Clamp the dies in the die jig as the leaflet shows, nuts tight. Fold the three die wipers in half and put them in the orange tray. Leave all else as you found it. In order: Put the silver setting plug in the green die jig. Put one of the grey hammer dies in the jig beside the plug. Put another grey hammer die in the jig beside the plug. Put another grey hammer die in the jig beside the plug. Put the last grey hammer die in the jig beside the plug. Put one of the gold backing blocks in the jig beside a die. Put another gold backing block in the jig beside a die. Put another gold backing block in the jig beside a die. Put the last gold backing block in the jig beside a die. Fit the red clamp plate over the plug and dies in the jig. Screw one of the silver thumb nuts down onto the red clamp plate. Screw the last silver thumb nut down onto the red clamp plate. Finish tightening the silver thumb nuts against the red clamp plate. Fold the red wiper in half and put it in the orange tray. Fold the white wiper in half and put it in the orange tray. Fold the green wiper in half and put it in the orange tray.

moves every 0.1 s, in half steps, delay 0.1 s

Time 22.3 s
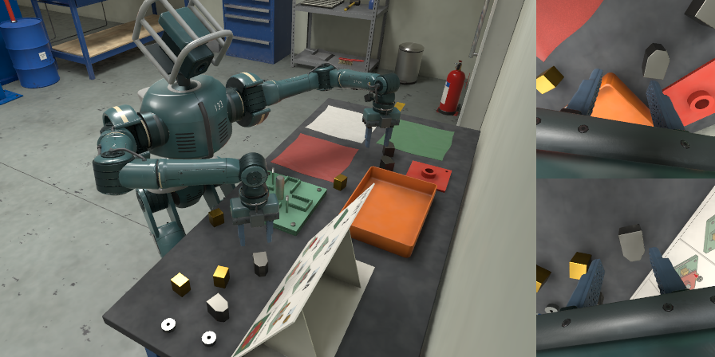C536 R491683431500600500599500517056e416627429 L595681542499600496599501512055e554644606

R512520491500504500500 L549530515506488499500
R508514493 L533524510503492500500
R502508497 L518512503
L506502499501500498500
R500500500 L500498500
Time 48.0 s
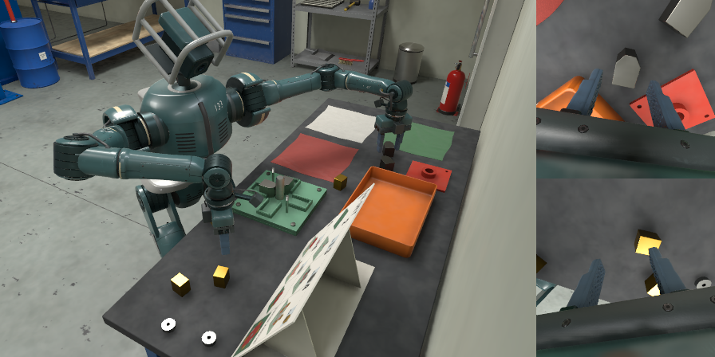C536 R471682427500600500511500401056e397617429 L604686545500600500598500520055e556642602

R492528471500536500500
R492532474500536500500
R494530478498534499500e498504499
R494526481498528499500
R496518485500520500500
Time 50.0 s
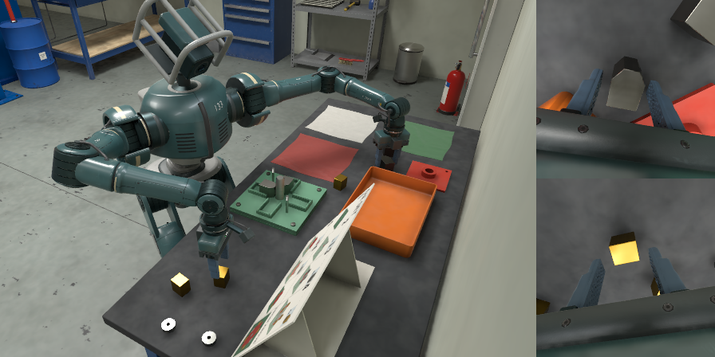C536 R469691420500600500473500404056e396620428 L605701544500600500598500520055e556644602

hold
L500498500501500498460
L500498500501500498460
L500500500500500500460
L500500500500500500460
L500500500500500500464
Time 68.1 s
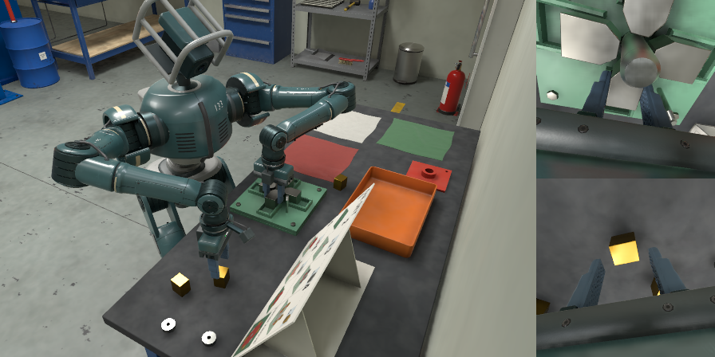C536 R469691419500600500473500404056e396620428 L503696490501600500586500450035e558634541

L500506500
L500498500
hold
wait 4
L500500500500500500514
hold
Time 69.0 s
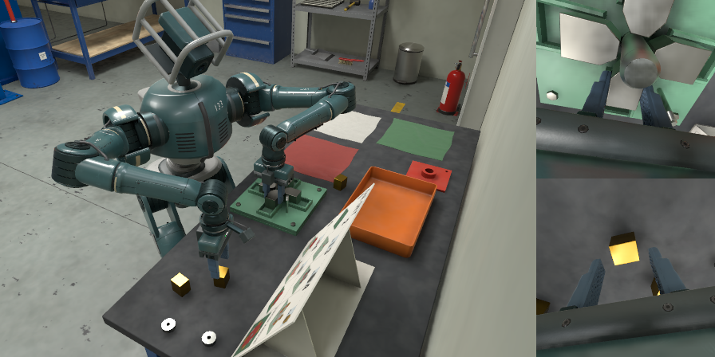C536 R469691419500600500473500404056e396620428 L503696490500600500586500450035e558635541

hold
hold
hold
hold
L498480499500500500506
L497454498
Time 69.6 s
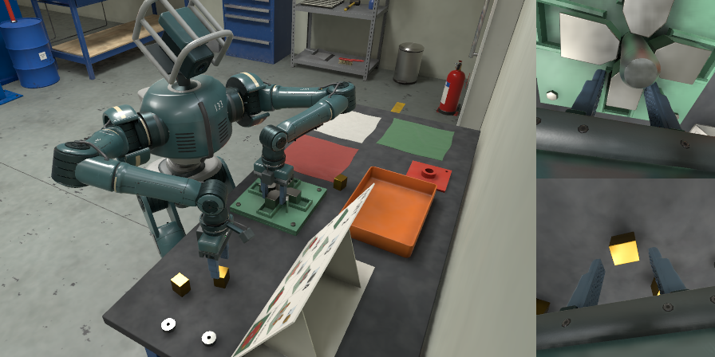C536 R469691419500600500473500404056e396620428 L503696490500600500586500450049e558635541

L500426497500498500500
L506412502500494500500
L522424511500482500500
L539448522500470500500
L549474527500464500500
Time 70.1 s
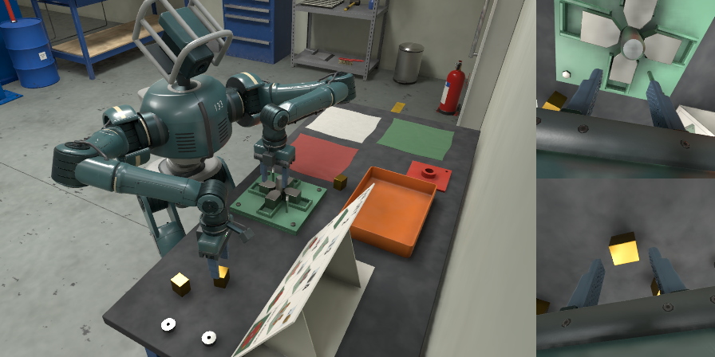C536 R468691419500600500473500404056e396620428 L504679491500600500589500455055e558627544

L551492531502464501500
L553500533502464501500e511504561
L556502532500464500500
L557502533500464500500
L559504535501464498500
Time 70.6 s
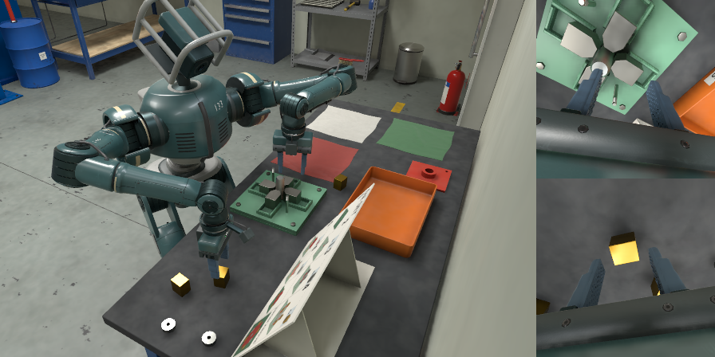C536 R469691419500600500473500404056e396620428 L520675499500600500599500489055e562629564

L562504534501466498500
L562506534501466498500
L560508533500464500500
L560508533500464500500
L559508532501464498500
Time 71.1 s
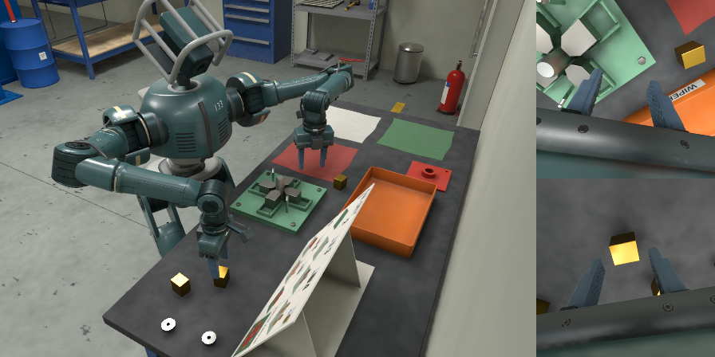C536 R469691419500600501473500404056e396620428 L536677508499600500598500522055e562634579

L555510529501464498500
L552510527500464500500
L551512526500464500500
L547522523501464498500
L543532520501466498500
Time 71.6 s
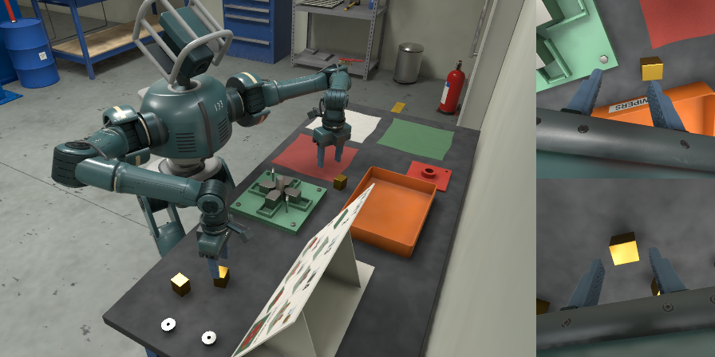C536 R469691420500600500473500404056e396620428 L549679514499600500587500550055e561638588

L538540516498470499500
L530544513498472499500
L523538510500478500500
L515528506501486498500
L508514503501494498500
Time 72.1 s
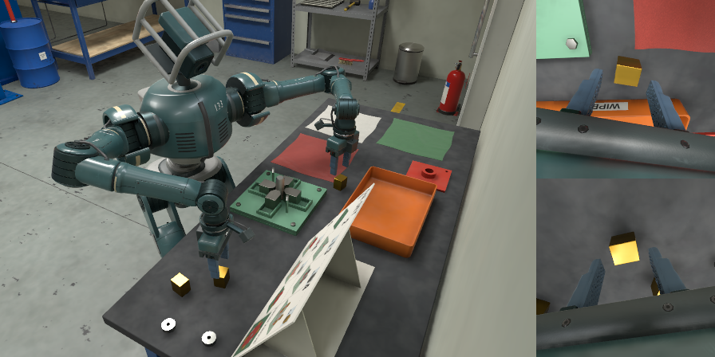C536 R469691420500600500473500404056e396620428 L558689518500600500571500571055e559642594

L502504501500498500500
hold
hold
L500506497
L499516494
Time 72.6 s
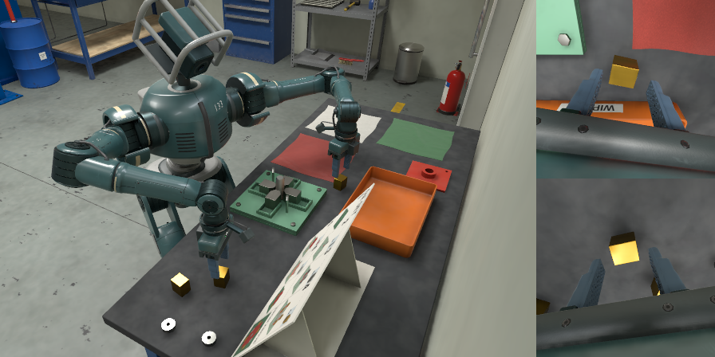C536 R469691419500600500473500404056e396620428 L559691519500600500568500573055e559642594

L501526496e500496500
L501532496498500499500
L500530497
L499528502
L502522501
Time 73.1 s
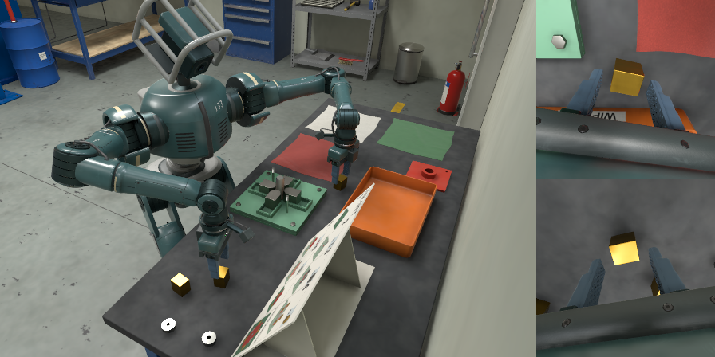C536 R469691420500600500473500404056e396620428 L559697518500600500568500573055e559642593

L500514500
L500508500
hold
L500500500
hold
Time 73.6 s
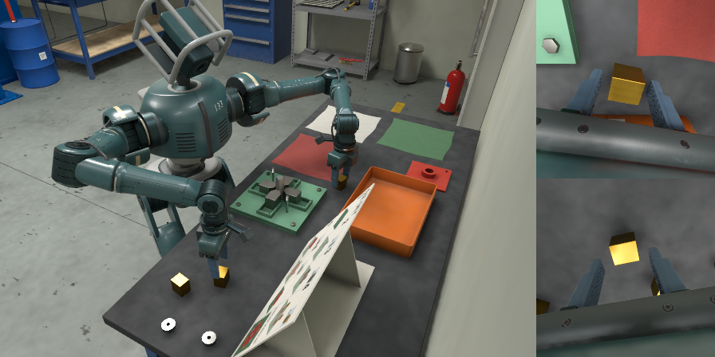C536 R469691420500600500473500404056e396620428 L559701518500600500568500573055e559643594

L500500500500500500460
L500500500500500500460
L500500500500500500460
L500500500500500500460
L498500499500500500464
hold
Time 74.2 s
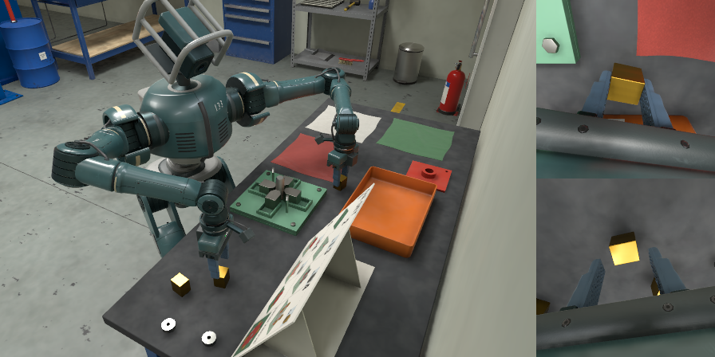C536 R469691420500600500473500404056e396620428 L559701518500600500568500573035e559643594

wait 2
L498482499
L498460499499502502500
L498434496499506502500
L493418492502510501500
L476420485502518501500
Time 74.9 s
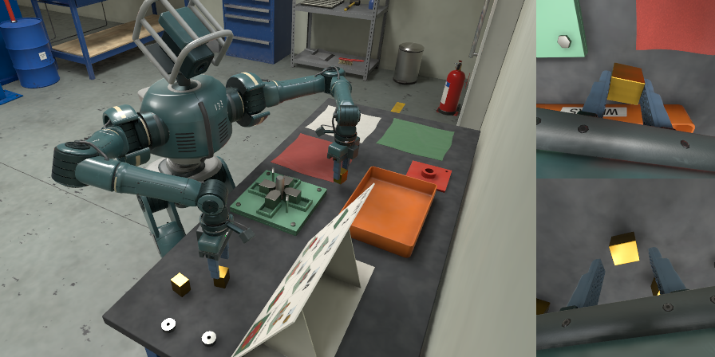C536 R469691420500600500473500404056e396620428 L559691517500600499570501571035e559642594

L461432478500524500500
L449448474498528499500
L445460471500530500500
L442470471500532500500e506472459
L440474470500530500500
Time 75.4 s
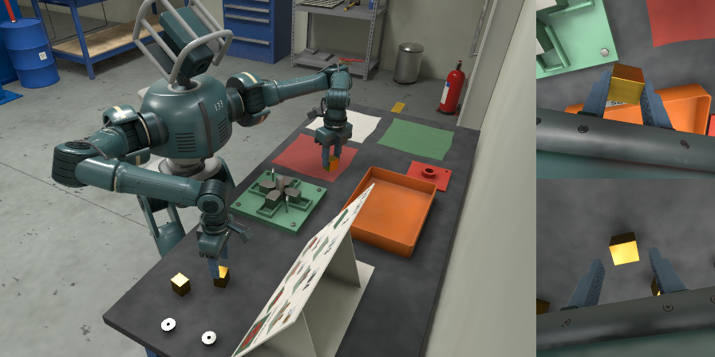C536 R469691419500600500473500404056e396620428 L546676511500600500587500550035e561635583

L442478471500530500500
L445484471500530500500
L447488470499530502500
L449492471499530502500
L451496473500530500500
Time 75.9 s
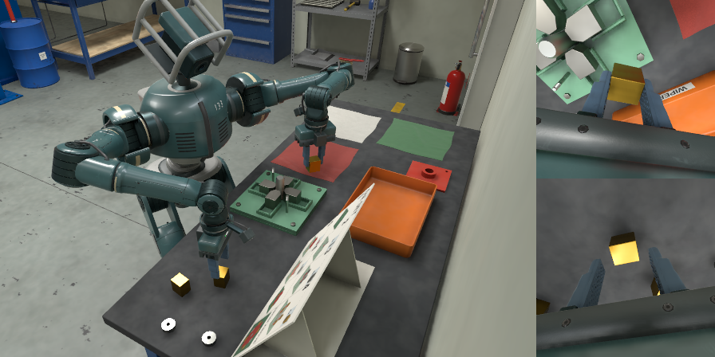C536 R469691419500600500473500404056e396620428 L532673504500600500596500527035e562631574

L453498472500530500500
L457498475500530500500e495484456
L458498476499530502500e493484460
L460496477499530502500
L459498474500530500500
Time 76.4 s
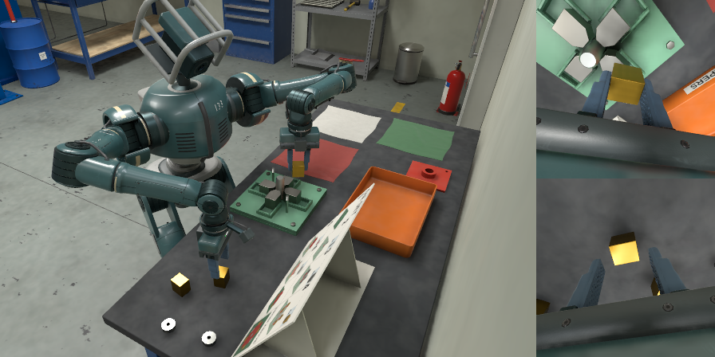C536 R469691420500600500473500404056e396620428 L520673497499600500600501500035e561627562

L459498474500530500500
L458498473500530500500
L459496471500530500500
L457498467500532500500
L454502465499530502500
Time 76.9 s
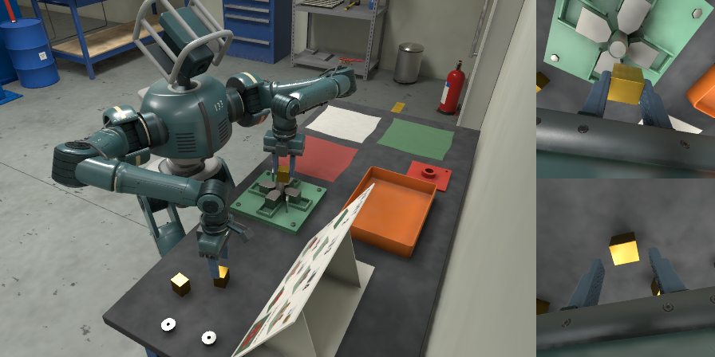C536 R469691419500600500473500404056e396620428 L508673489500600501595500469035e558625546

L452510464499530502500
L455530463498526499500
L460550467498522499500e481514448
L474560478500514500500e489522464
L490560490e499524484
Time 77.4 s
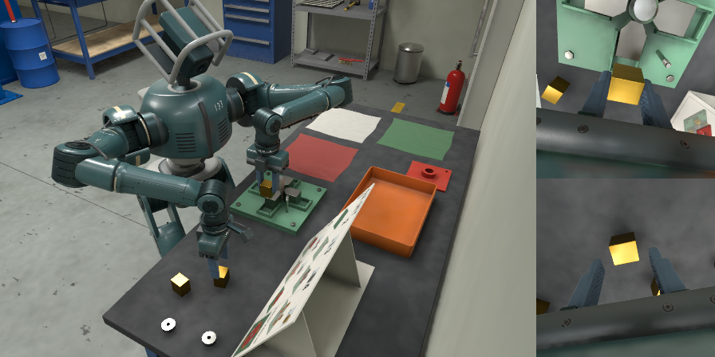C536 R469691419500600500473500404056e396620428 L498681481500600500587500450035e553627534

L498550499
L500534500
L500514500
hold
hold
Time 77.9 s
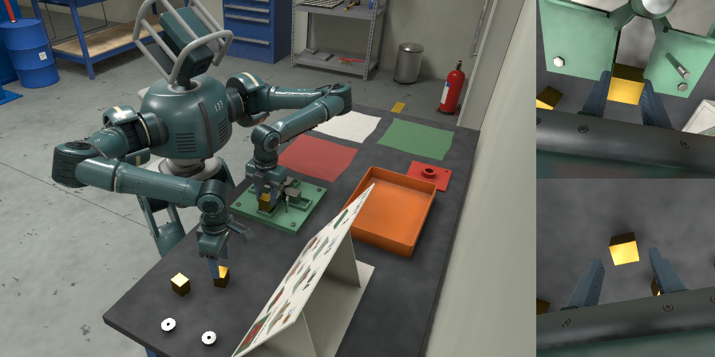C536 R469691419500600500473500404056e396620428 L497690481500600500586500449035e553632531

L502498501
L503498502
L504500505497498500500
L504504505
L504506505500500500500
L502506504
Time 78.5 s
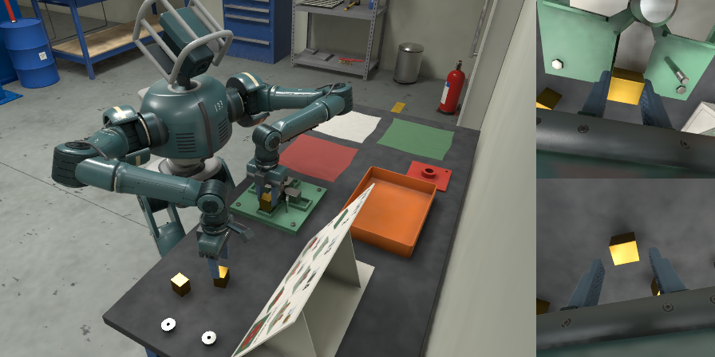C536 R469691420500600500473500404056e396620428 L498692482500600499586500450035e554632533

L500506503
L500506500
L500506500
L500506500
L500508500
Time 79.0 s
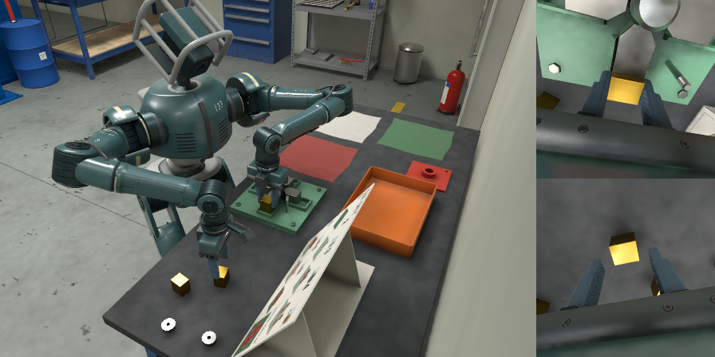C536 R469691419500600500473500404056e396620428 L498693482500600500586500450035e554633533

L500508500
L500506500
L499504502
L499504502
L500504500
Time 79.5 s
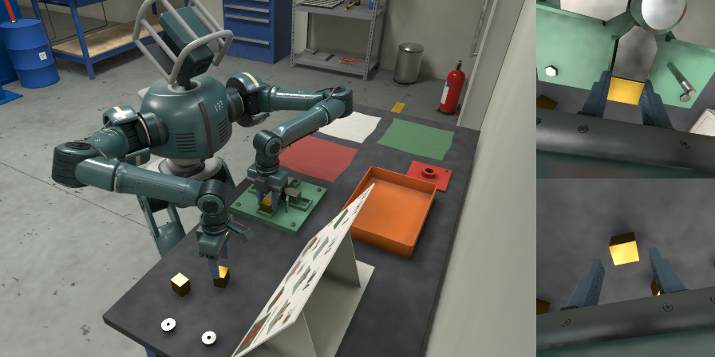C536 R469691419500600500473500404056e396620428 L498696482500600499586500450035e554634533

L500504500
L500508500
L500498500
hold
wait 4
L500500500500500500515
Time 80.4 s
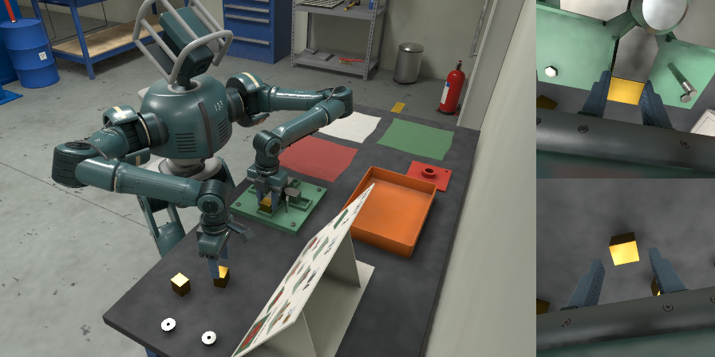C536 R469691419500600500473500404056e396620428 L498696482500600500586500450035e554635532

hold
hold
hold
hold
hold
L498480499500500500519
